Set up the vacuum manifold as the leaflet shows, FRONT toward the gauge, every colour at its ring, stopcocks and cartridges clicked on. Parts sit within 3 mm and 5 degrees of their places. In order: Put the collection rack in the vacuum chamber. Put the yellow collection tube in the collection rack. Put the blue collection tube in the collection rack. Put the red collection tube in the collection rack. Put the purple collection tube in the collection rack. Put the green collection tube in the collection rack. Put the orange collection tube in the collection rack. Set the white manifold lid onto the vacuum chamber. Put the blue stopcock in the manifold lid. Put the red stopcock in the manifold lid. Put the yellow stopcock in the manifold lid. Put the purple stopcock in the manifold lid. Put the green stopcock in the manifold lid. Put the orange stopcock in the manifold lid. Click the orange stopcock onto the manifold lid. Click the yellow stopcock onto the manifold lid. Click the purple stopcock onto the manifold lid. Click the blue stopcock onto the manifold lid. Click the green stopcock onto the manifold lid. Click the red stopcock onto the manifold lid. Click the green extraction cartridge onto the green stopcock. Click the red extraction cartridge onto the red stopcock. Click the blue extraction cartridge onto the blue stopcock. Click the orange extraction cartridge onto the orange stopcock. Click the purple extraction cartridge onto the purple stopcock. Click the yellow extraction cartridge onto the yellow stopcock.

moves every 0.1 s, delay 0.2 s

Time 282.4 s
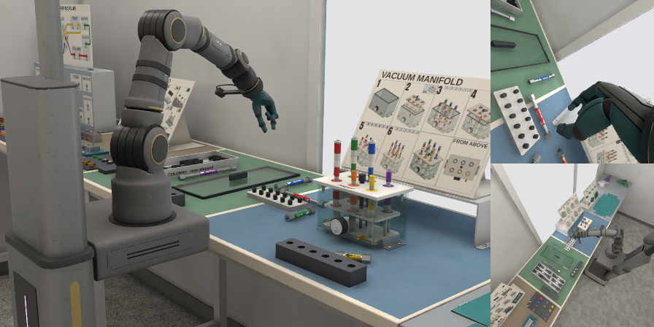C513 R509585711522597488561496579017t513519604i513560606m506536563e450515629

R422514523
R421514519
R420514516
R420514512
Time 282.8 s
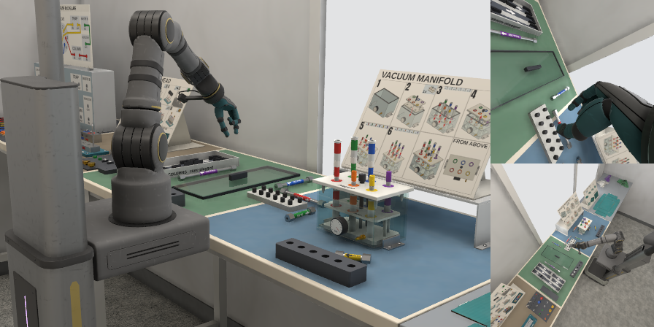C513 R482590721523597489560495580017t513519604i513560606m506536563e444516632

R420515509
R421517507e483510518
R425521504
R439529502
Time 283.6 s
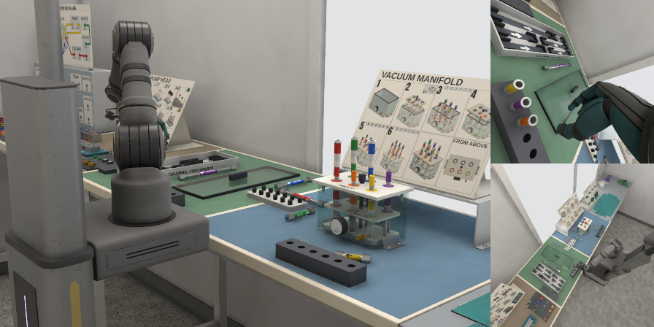C513 R434606727523597489561495579017t513519604i513560606m506536563e432523645

R501508499
hold
hold
hold
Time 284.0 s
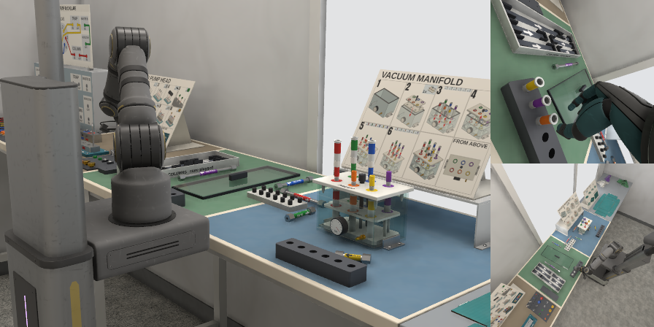C513 R433612727522597489561495579017t513519604i513560606m506536563e431525647

hold
hold
hold
R502499500
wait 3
R501507499
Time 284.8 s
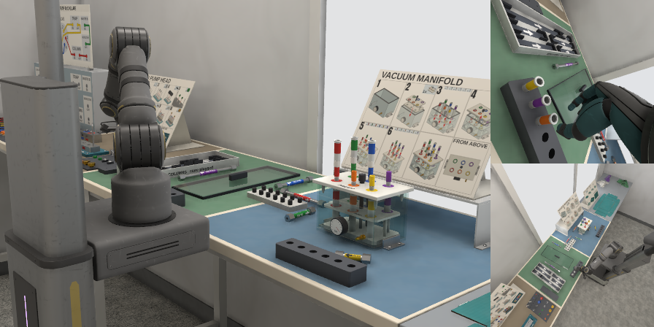C513 R433612727522597489561495579017t513519604i513560606m506536563e431525647

R501515499
R501524500
R501527500
R501527500
R501522499
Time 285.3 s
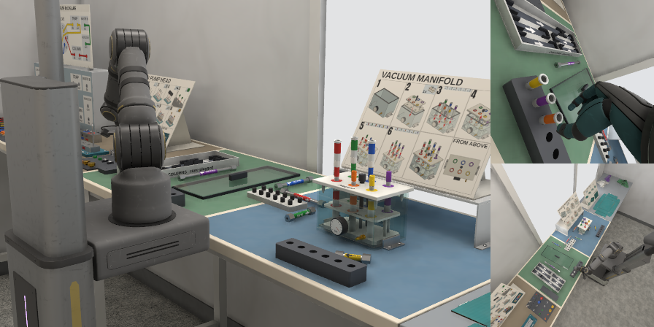C513 R433617727522597489561495579017t513519604i513560606m506536563e430527650

R501514499
hold
hold
Rt500503500i500497500
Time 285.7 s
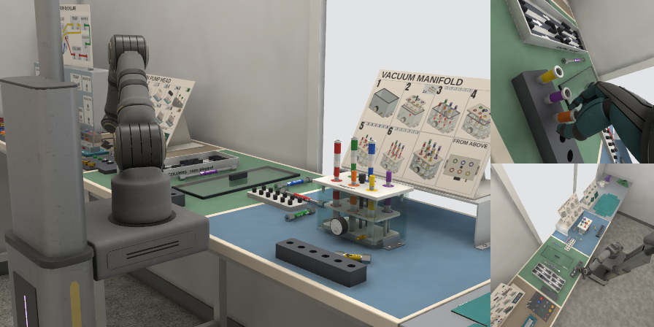C513 R433624727522597489560495579017t513519604i513560606m506536563e429530652

R501499500t500505500i500495500
Ri500495500
Rt500504500i500494500
Rt500504500i500494500
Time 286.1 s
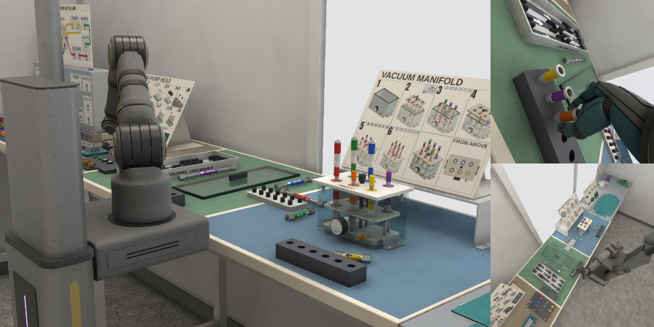C513 R433624727522597489560495579011t513522604i513556606m506536563e429530652

Rt500504500i500494500
Rt500504500i500494500
Rt500501500i500497499
Rt500506498i501492497m500500498
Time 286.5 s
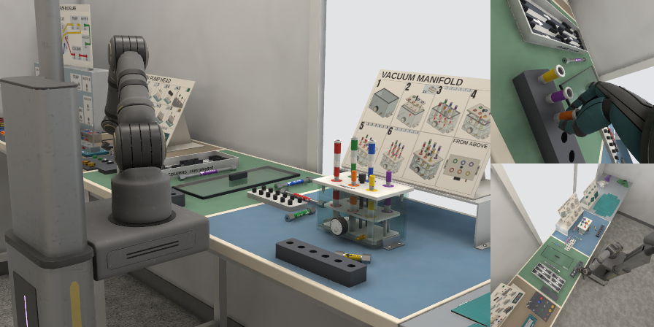C513 R433624727522597489561495579006t513525605i513551606m506536563e429530652

Rt501512496i502488495m500500497
R501499499t501514495i502488495
R501493499t502515495i502488495m500500497
R501486500m500500497
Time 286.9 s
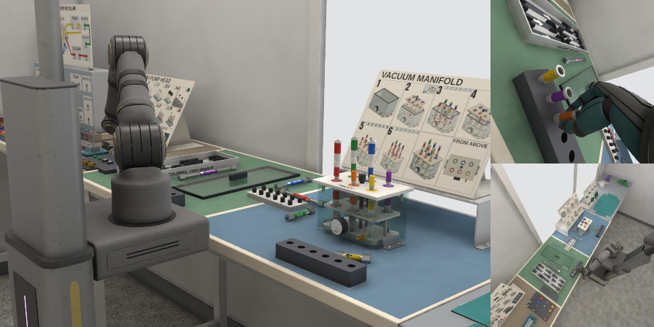C513 R433624727522597489561495579004t512526604i513549605m506537560e429530652

R501478500i502487496
R501474500m500500497
R501475500
R501481499
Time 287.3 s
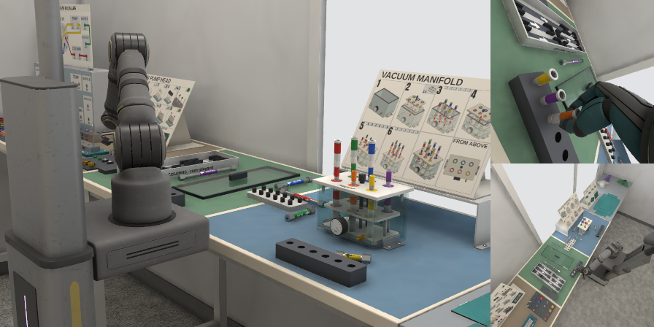C513 R433618727522597489560495579004t513527604i513550606m506537557e430527649

R501488499t502513496m500500498
hold
hold
Ri502486495m500501498
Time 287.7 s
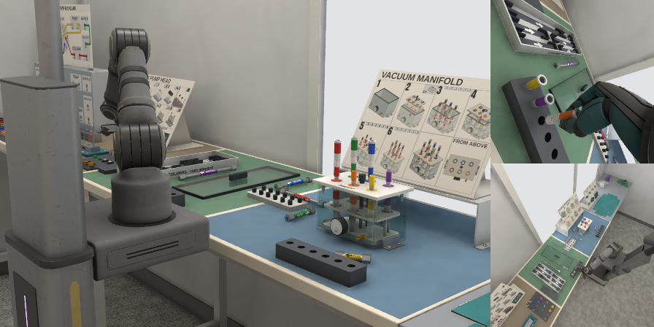C513 R433613727522597489561495579004t513527604i513550606m506537555e431525647

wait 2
R503490500
R508479500
R522467501
R538462500
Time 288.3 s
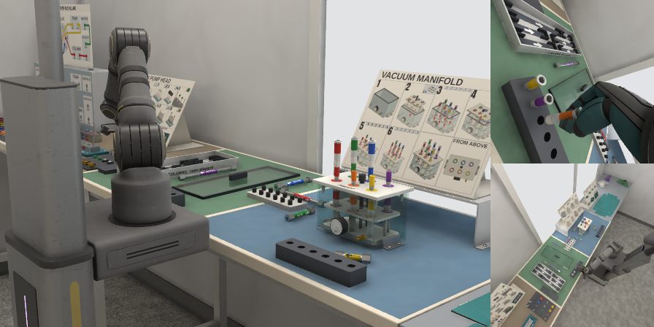C513 R433612727522597489560495579004t513527604i513549606m506538553e431524646

R557463499
R570468497
R578472494
R581475491
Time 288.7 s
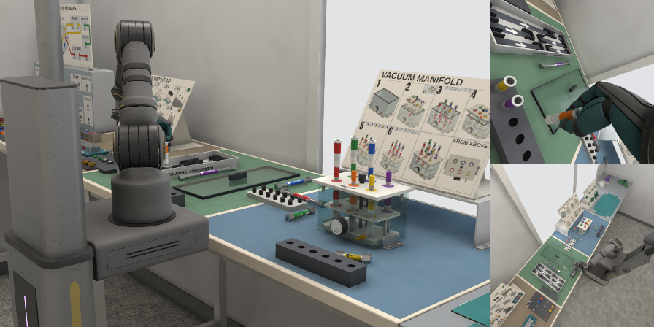C513 R447600727522597489561495579004t513527604i513549606m506538553e437519639

R581475486501500499500
R580476482
R579476478
R577476474
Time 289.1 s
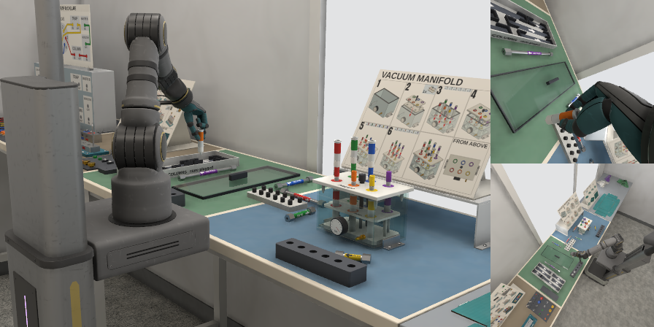C513 R474591723522597489560495580004t513527604i513549606m506538553e444515632

R576476469
R573476465
R571476460
R569476456
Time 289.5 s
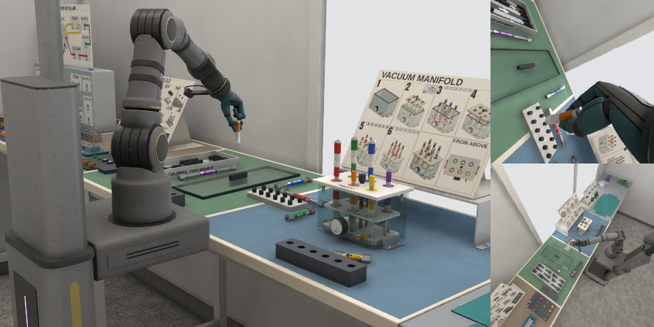C513 R500583713523597490560494579004t513527604i513549606m506538553e448513626

R566475452
R563476449500500499500
R559476445
R556476441
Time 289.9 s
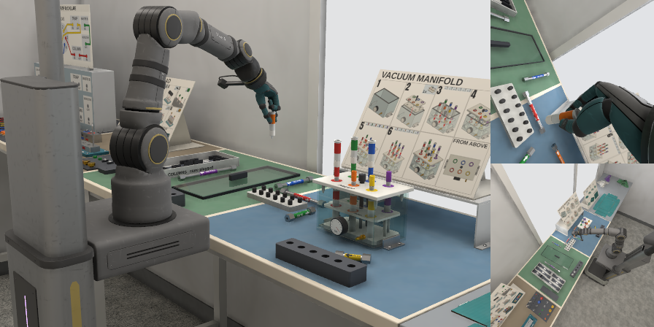C513 R523575698523597490561494579004t513527604i513549606m506538553e451512620

R552476438
R549477435
R546480433
R543484431
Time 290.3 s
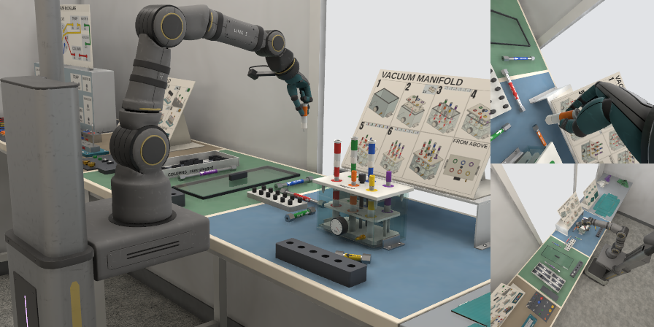C513 R541567677523597490561494579004t513527604i513549606m506538553e453512615

R539493431
R534502434
R528514442
R521526452
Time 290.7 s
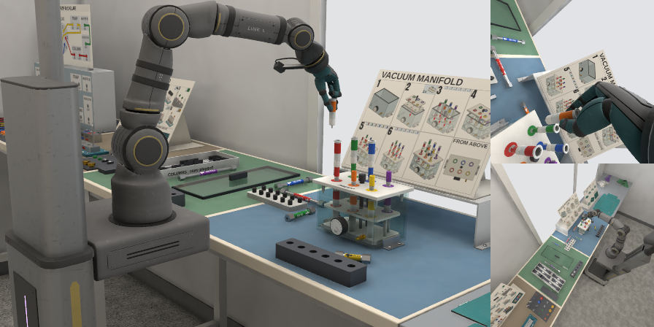C513 R555562653523597490561494579004t513527604i513549606m506538553e457513612

R515537466
R509544478500500500500
R505541488
R502532495
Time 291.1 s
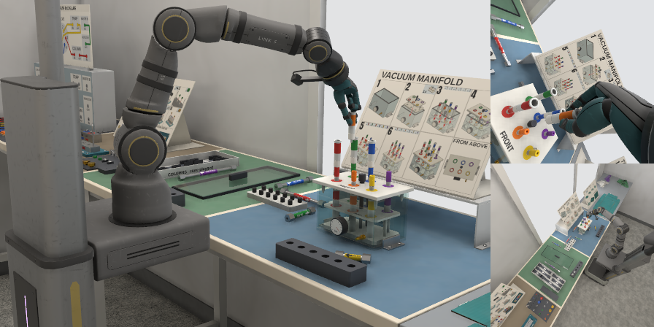C513 R562571638523597490560494579004t513527604i513549606m506538553e461514611

R501519498
hold
hold
hold
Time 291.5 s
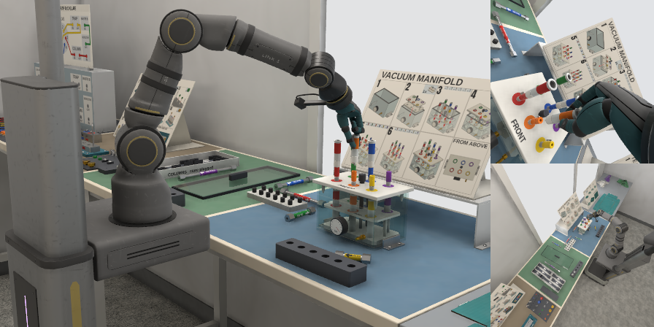C513 R563582635523597490560494579004t513527604i513549606m506538553e464515611

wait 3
R500500501
R499500501
hold
hold
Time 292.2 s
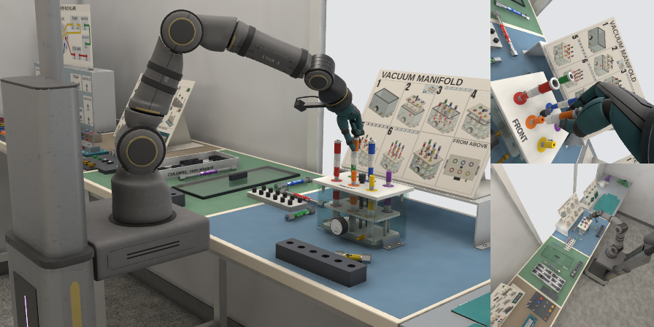C513 R562582636523597490561494579004t513527604i513549606m506538553e464515611

hold
R501502500
R501504501500500499500
R501505501
R501504501
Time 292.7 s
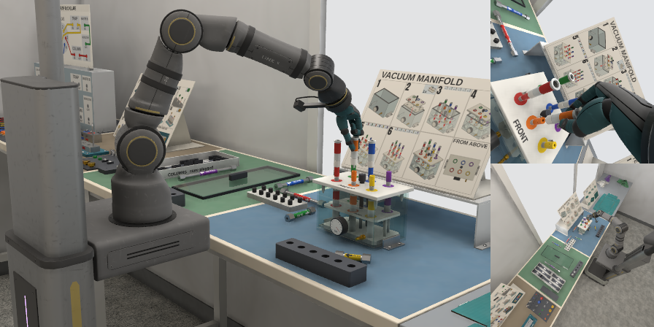C513 R562582636524597490561493579004t513527604i513549606m506538553e464515611

R501503500
hold
R500503500
R500503500
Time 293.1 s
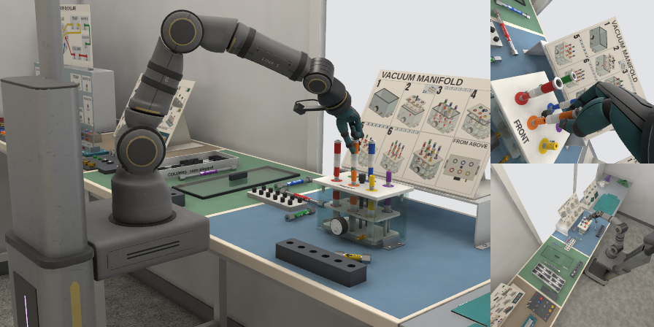C513 R563584636524597490560493579004t513527604i513549606m506538553e464515611

R500505500
R501506500
hold
hold
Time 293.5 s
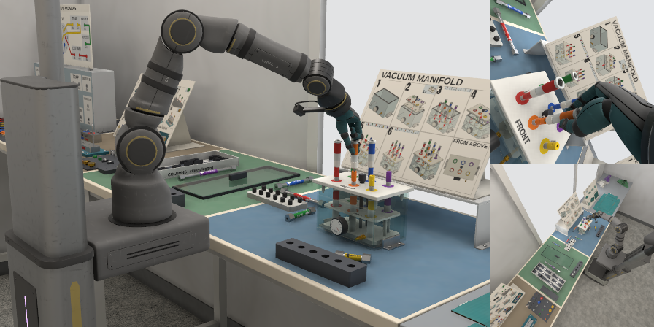C513 R562584636524596490560493579004t513527604i513549606m506538553e464515611

R500504499
hold
hold
hold
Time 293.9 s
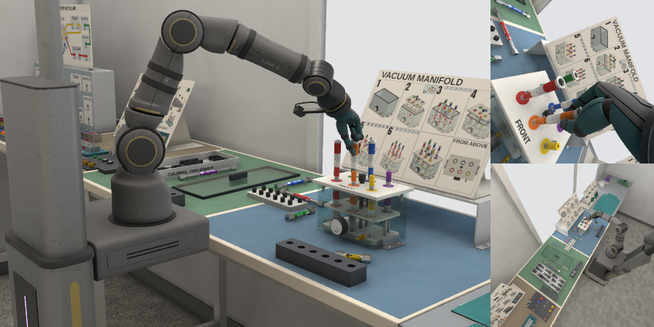C513 R562585636525596490560493579004t512527604i513549606m506538553e464515611

R501508500
R501511500
R501515500
R501516500
R501514500
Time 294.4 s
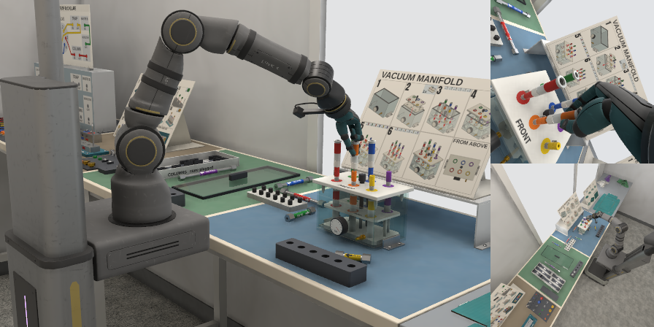C513 R562586636525596490560493579004t511527604i513549606m506538553e465515611

hold
hold
hold
R501506500
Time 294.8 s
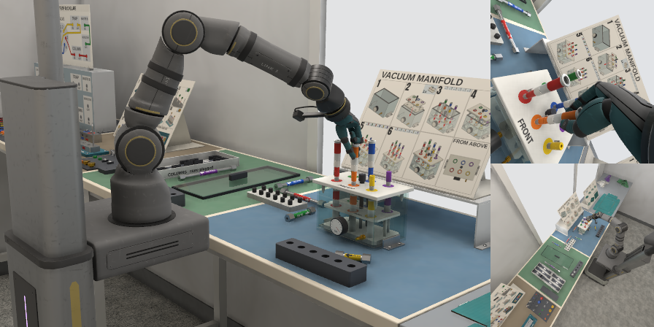C513 R562587636525596490560492579004t511527604i513549606m506538552e465515611

R501502500
R501500500
R501499500t502510497i502490496
R501498500t501503499i501496499
R501498500t500499500i500501500
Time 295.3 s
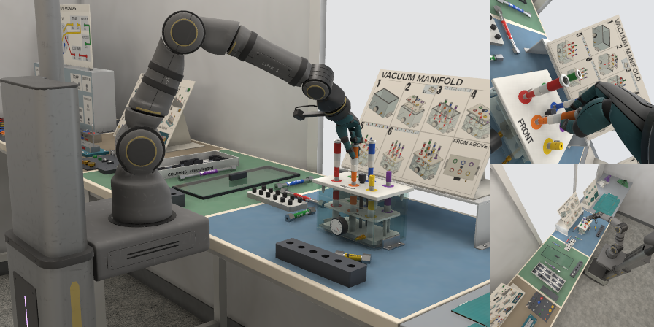C513 R562587636524596490560493579004t512527604i513549606m506538553e465515611

R501497500t500499500
R500496500t500499500i500502500
R500495500t500498500i500502500
R500493500t500495500i499507500m500500501
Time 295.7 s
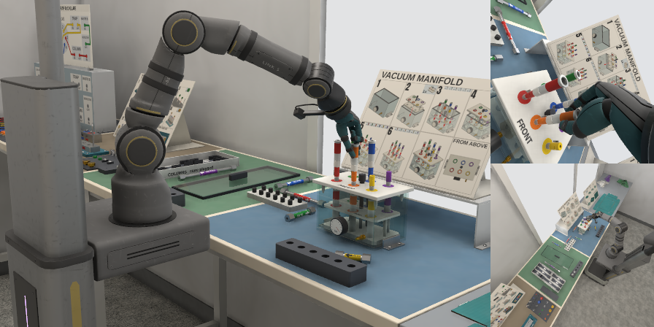C513 R563586636524597490560493579008t512524604i513551606m506538553e464515611

R500487499t500493500i499508500m500498503
R500478500t501499500i500503499m500499506
R499469504t501497500i500503499
R497465511t501499500i500502500m499500505
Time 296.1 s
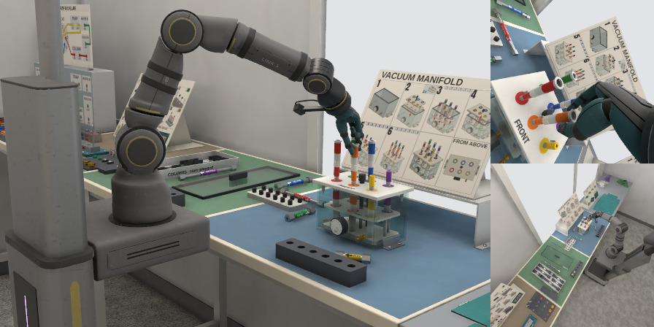C513 R562582636524597490561493579015t512519604i513558606m506536556e463514611

R492470525m499500504
R486480539
R479494555m500500502
R473504565
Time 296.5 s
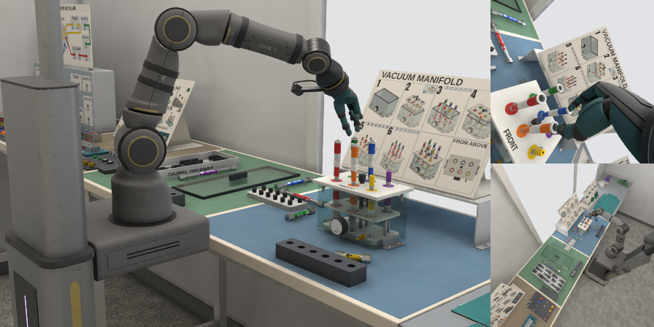C513 R560571643524597490560493579017t512519604i513560606m505536561e460513612

R467510571
R464513572
R460513570
R457514568
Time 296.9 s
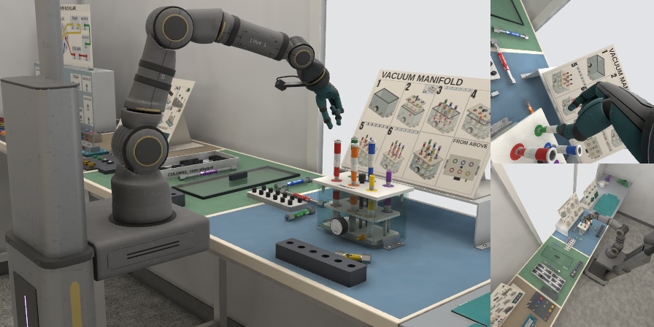C513 R550574666524596490561493579017t512518604i513560606m505536562e456513615

R454513565501500501500
R451513562
R447514559500500501500
R444514557
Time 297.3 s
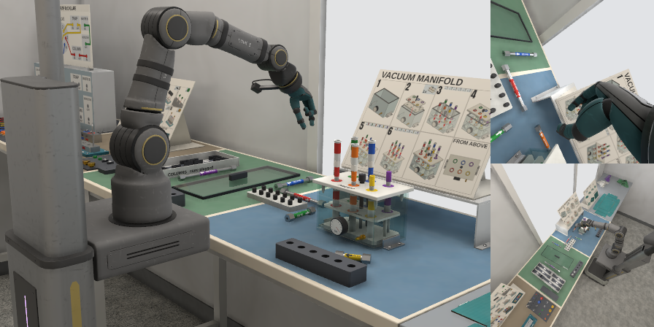C513 R535578689524597490560494579017t512518604i513560606m505536562e454513621

R441514553
R438513549
R435513545
R432513541
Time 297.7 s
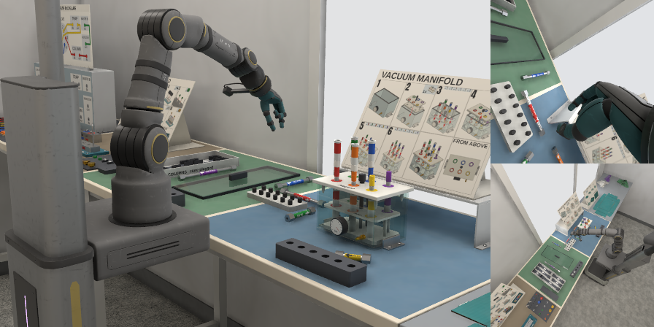C513 R516583709523597489560494580017t512518604i513560606m505536562e451515628

R430513537
R428513532
R426513528500500501500
R425513524
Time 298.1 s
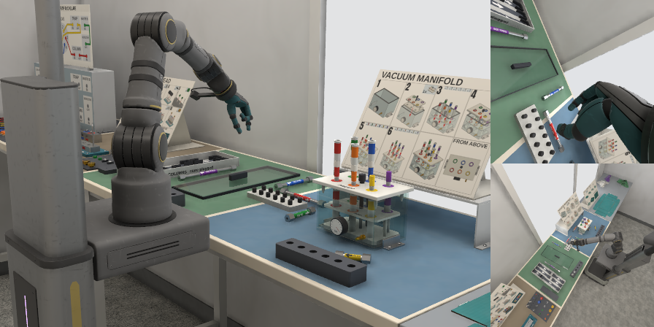C513 R492588723524597489560494579017t512518604i513560606m505536562e445517635

R424514520
R423513516
R422513512e472511514
R422513509
